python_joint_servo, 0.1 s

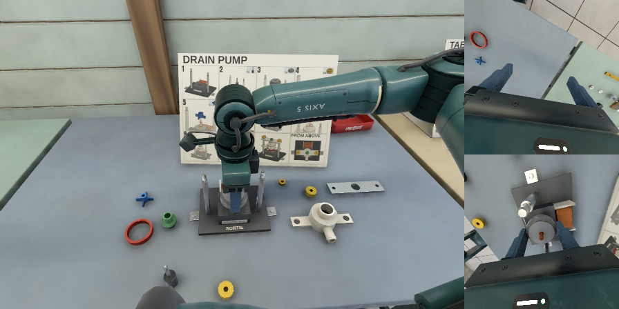R joints 95 36 -100 112 -89 82 -3, 405 -109 875, 0 0 -100, 98 -20 0, 57. L joints 105 71 -86 108 101 -106 39, 402 348 1014, 0 0 -100, 0 100 0, 110. Torso joints 330. Base. Head -16 42. Camera 110 -23 1265, 72 -20 -67, -27 -96 0
right.servo_j([1.657, 0.620, -1.743, 1.950, -1.546, 1.429, -0.045])
right.gripper.move(0.057)
left.servo_j([1.834, 1.236, -1.502, 1.893, 1.759, -1.843, 0.687])
left.gripper.move(0.110)
torso.move(0.330)
base.move(0.000, 0.000, 0.000)
head.move(-0.274, 0.729)

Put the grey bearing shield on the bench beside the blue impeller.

right.servo_j([1.708, 0.624, -1.699, 1.951, -1.480, 1.484, -0.053])
right.gripper.move(0.047)
